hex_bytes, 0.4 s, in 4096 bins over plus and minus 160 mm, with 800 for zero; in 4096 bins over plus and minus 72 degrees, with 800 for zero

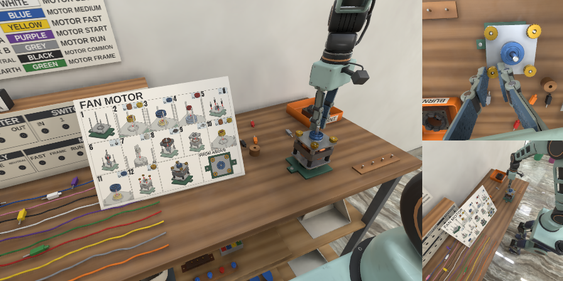R 300 357 555, 0 100 0, -84 0 -55, 19. Base. Camera 489, -3 59 81, 100 6 0

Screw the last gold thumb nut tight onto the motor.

7FF7FB8017F7809DB3EFD800800800
